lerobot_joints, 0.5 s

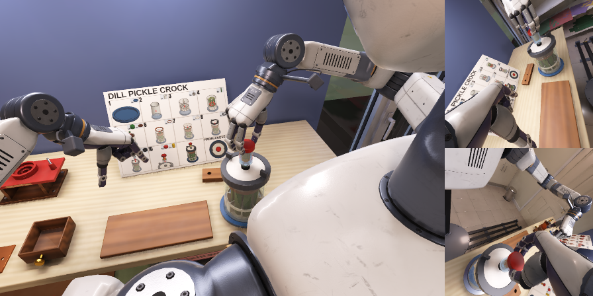R joints 90 37 -74 113 113 -71 -34, 409 -23 257, 6 1 -100, -31 95 0, 34, tips 15 22 124, 25 70 125, 5 71 125, -10 42 56, -22 42 51. L joints 72 70 -60 109 107 -71 -31, 486 265 217, 0 0 -100, -39 92 0, 69, tips 15 12 123, 15 -101 125, 7 -43 74, -10 -40 66, -22 -39 59. Torso joints 749. Base. Camera 2 203 621, 72 -29 -63, -39 -92 -2
{"right_j1.pos": 89.6, "right_j2.pos": 37.5, "right_j3.pos": -74.5, "right_j4.pos": 112.9, "right_j5.pos": 112.8, "right_j6.pos": -71.3, "right_j7.pos": -33.7, "right_grip.pos": 35, "right_thumb_x.pos": 15.2, "right_thumb_y.pos": 22.1, "right_thumb_z.pos": 124.2, "right_index_x.pos": 24.5, "right_index_y.pos": 70.5, "right_index_z.pos": 125.3, "right_middle_x.pos": 5.3, "right_middle_y.pos": 71.1, "right_middle_z.pos": 124.9, "right_ring_x.pos": -10.4, "right_ring_y.pos": 41.8, "right_ring_z.pos": 56.3, "right_little_x.pos": -21.8, "right_little_y.pos": 41.6, "right_little_z.pos": 51.2, "left_j1.pos": 71.6, "left_j2.pos": 70.0, "left_j3.pos": -60.2, "left_j4.pos": 108.8, "left_j5.pos": 106.7, "left_j6.pos": -71.4, "left_j7.pos": -31.0, "left_grip.pos": 72, "left_thumb_x.pos": 15.0, "left_thumb_y.pos": 12.0, "left_thumb_z.pos": 123.1, "left_index_x.pos": 15.3, "left_index_y.pos": -101.3, "left_index_z.pos": 125.1, "left_middle_x.pos": 6.6, "left_middle_y.pos": -43.4, "left_middle_z.pos": 73.8, "left_ring_x.pos": -9.9, "left_ring_y.pos": -40.1, "left_ring_z.pos": 66.1, "left_little_x.pos": -21.6, "left_little_y.pos": -39.4, "left_little_z.pos": 59.2, "t1.pos": 748.6, "forward.pos": 0.0, "left.pos": 0.0, "turn_left.pos": 0.0}

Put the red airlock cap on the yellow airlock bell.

{"right_j1.pos": 89.6, "right_j2.pos": 37.4, "right_j3.pos": -74.6, "right_j4.pos": 113.0, "right_j5.pos": 112.6, "right_j6.pos": -71.4, "right_j7.pos": -33.7, "right_grip.pos": 43, "right_thumb_x.pos": 14.9, "right_thumb_y.pos": 17.2, "right_thumb_z.pos": 124.2, "right_index_x.pos": 24.3, "right_index_y.pos": 74.8, "right_index_z.pos": 125.2, "right_middle_x.pos": 5.4, "right_middle_y.pos": 75.4, "right_middle_z.pos": 124.9, "right_ring_x.pos": -10.4, "right_ring_y.pos": 41.9, "right_ring_z.pos": 56.2, "right_little_x.pos": -21.4, "right_little_y.pos": 41.7, "right_little_z.pos": 51.2, "left_j1.pos": 71.6, "left_j2.pos": 70.0, "left_j3.pos": -60.2, "left_j4.pos": 108.8, "left_j5.pos": 106.7, "left_j6.pos": -71.4, "left_j7.pos": -31.0, "left_grip.pos": 72, "left_thumb_x.pos": 15.0, "left_thumb_y.pos": 11.2, "left_thumb_z.pos": 123.0, "left_index_x.pos": 15.7, "left_index_y.pos": -104.8, "left_index_z.pos": 124.1, "left_middle_x.pos": 6.6, "left_middle_y.pos": -44.1, "left_middle_z.pos": 73.0, "left_ring_x.pos": -9.9, "left_ring_y.pos": -40.1, "left_ring_z.pos": 66.2, "left_little_x.pos": -21.4, "left_little_y.pos": -39.5, "left_little_z.pos": 59.2, "t1.pos": 748.6, "forward.pos": 0.0, "left.pos": -0.2, "turn_left.pos": 0.0}
